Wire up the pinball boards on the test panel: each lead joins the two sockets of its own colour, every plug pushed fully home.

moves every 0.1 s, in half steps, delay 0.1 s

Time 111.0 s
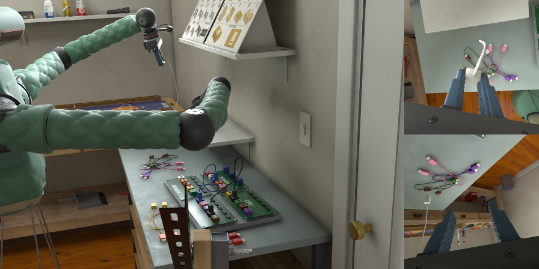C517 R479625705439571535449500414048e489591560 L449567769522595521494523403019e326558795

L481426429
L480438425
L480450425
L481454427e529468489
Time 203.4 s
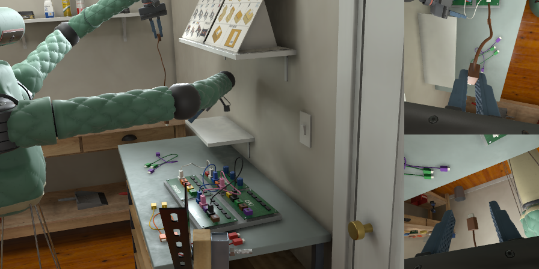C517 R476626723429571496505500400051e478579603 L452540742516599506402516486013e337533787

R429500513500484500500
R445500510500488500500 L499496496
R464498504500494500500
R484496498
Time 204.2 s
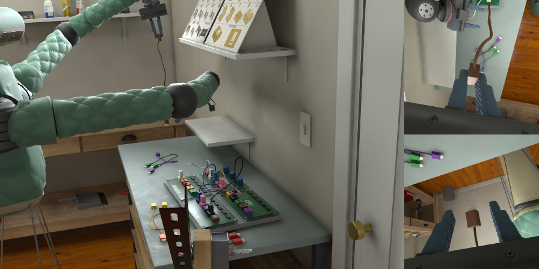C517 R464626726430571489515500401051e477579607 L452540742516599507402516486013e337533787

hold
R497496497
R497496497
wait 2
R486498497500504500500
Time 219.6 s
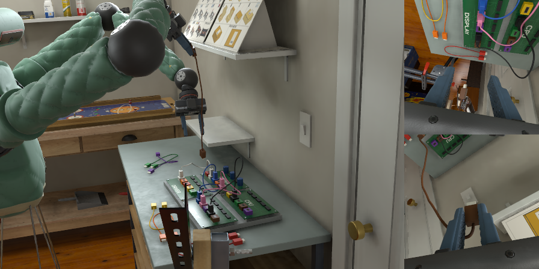C517 R491545624556580521496477597019e465526490 L488621648511583445598500520049e395515749

hold
hold
hold
hold
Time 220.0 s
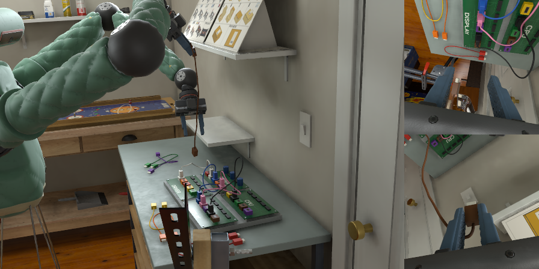C517 R491545624556580521496477597019e465526490 L488621648511583445598500520049e395515749

hold
hold
hold
hold
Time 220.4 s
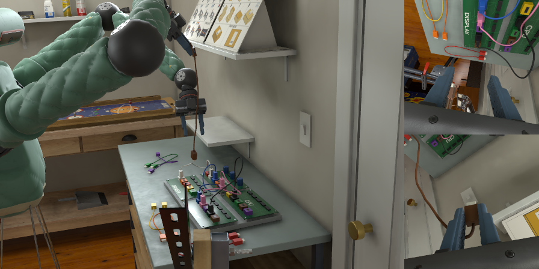C517 R491545624556580521496477597019e465526490 L488621648511583445598500520049e395515749

hold
hold
hold
hold
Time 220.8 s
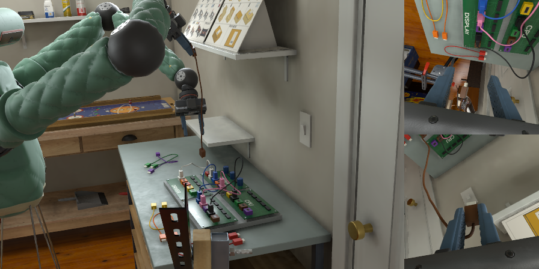C517 R491545624556580521496477597019e465526490 L488621648511583445598500520049e395515749

hold
hold
hold
hold
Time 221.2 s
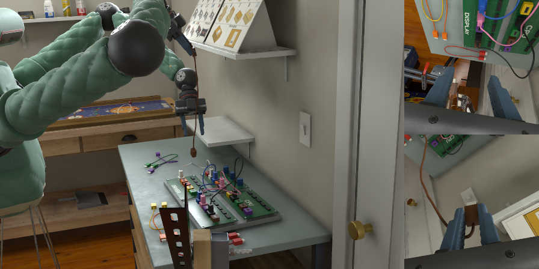C517 R491545624556580521496477597019e465526490 L488621648511583445598500520049e395515749

hold
hold
hold
hold
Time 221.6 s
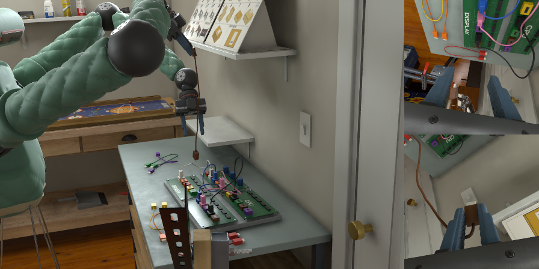C517 R491545624556580521496477597019e465526490 L488621648511583445598500520049e395515749

hold
hold
hold
hold
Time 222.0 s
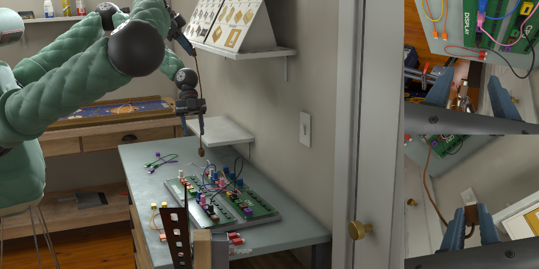C517 R491545624556580521496477597019e465526490 L488621648511583445598500520049e395515749

hold
hold
hold
hold
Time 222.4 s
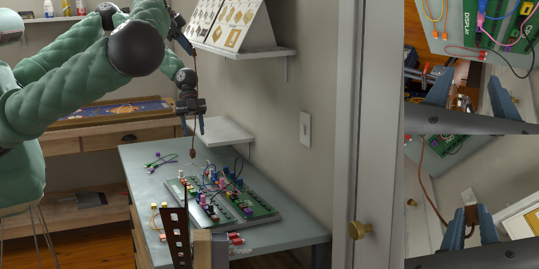C517 R491545624556580521496477597019e465526490 L488621648511583445598500520049e395515749

hold
hold
hold
hold
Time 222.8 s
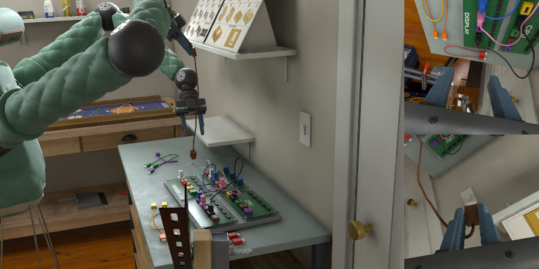C517 R491545624556580521496477597019e465526490 L488621648511583445598500520049e395515749

hold
hold
hold
hold
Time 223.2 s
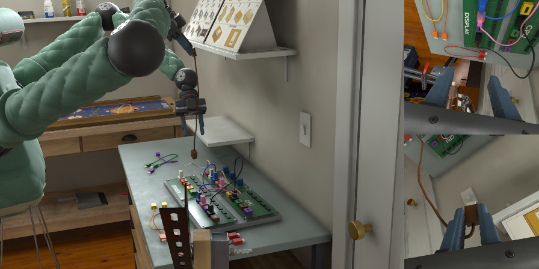C517 R491545624556580521496477597019e465526490 L488621648511583445598500520049e395515749

hold
hold
hold
hold
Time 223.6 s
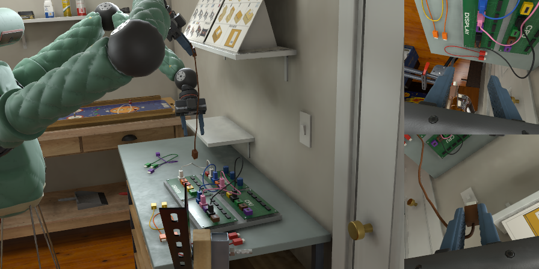C517 R491545624556580521496477597019e465526490 L488621648511583445598500520049e395515749

hold
hold
hold
hold
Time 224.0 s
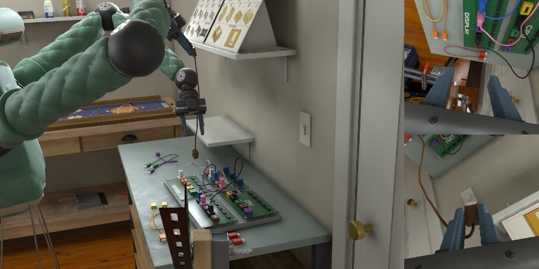C517 R491545624556580521496477597019e465526490 L488621648511583445598500520049e395515749

hold
hold
L501498496501506498500
L510500489505514498500
L519504481507522498500
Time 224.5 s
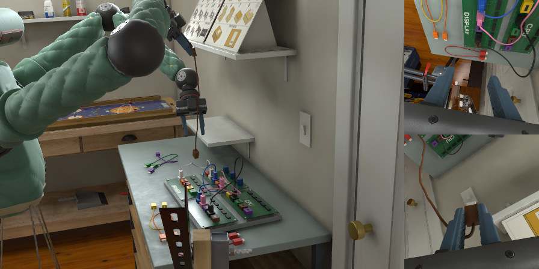C517 R491545625556580521496477597019e465526490 L489621647509584446599499515049e397516748

R496498501 L526506475509530499500
L528506474509534499500
L527504472509536499500
L525504473507536498500
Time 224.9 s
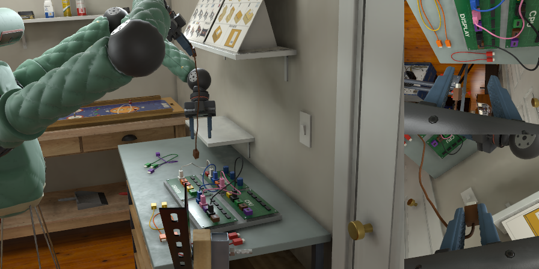C517 R491545624556580521496477597019e465526490 L495623642498587450600498493049e405520743

L520504473507534498500
L515502471504534499500
R495496502 L511502470504536501500
L507504469502536501500
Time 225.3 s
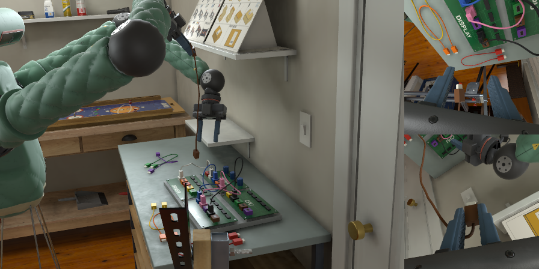C517 R491545624556580521496477597019e465526490 L500624634483589458593500463049e418528733

L505504468502534501500
L505504468501534503500
L503504467499536504500
L496504471497536503500
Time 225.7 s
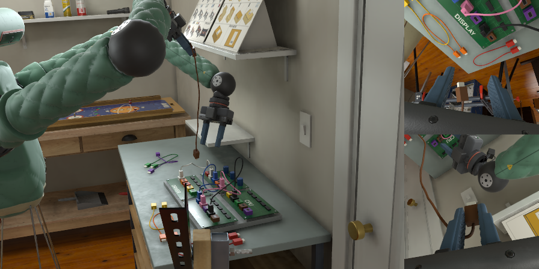C517 R491545624556580521496477597019e465526490 L501625628473589463582501442049e424532727

L491502473497534503500
L486502474496534505500
L484502473495536507500
L486502474494534506500e535540455
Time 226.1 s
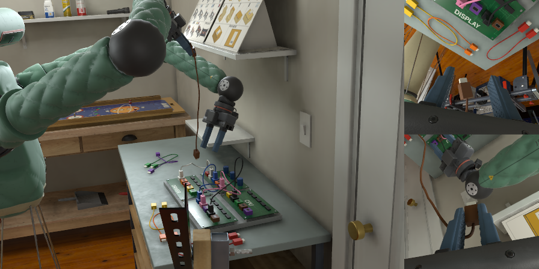C517 R491545624556580521496477597019e465526491 L500627621460587470563502422049e430538720

L486502474492532505500e532538458
L488500481494526506500
L490500488496518505500
L493498495497508501500
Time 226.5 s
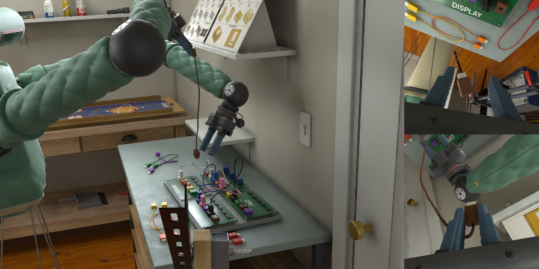C517 R491545624556580521496477597019e465526491 L498628616450583476543501410049e436544712

hold
hold
hold
L496498501506500500500
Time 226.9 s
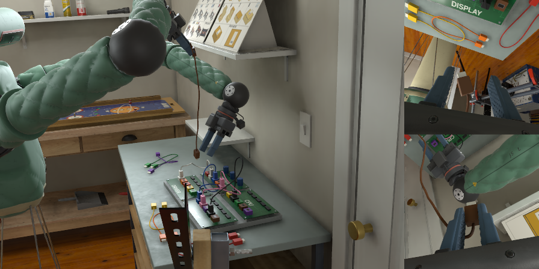C517 R491545625556580521496477597019e465526491 L497628616449583476543500410049e436544712

L491498501515498501500
L485496499525496501500
L480494501530496500495
L474496497526498499500
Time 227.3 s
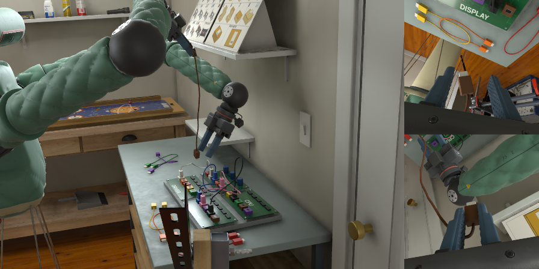C517 R491545624556580521496477597019e465526490 L495628615449586489544515412049e436538705

L470498494520498499491
L473500492
L479500494502500501495
L486500497
